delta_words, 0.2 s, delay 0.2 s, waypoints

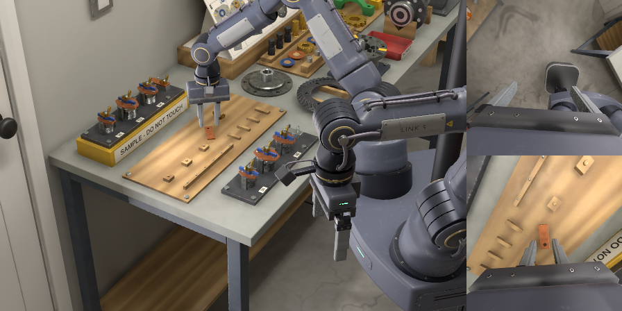R -84 1163 1811, 0 100 0, -99 0 -17, 32. L 156 901 1040, 0 100 0, -21 0 98, 110. Base. Camera 1210, -1 58 82, 100 1 0

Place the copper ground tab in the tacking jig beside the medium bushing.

R down 22 away 1 tipaway 0 L right 1 near 1 tipaway 0 B500500500
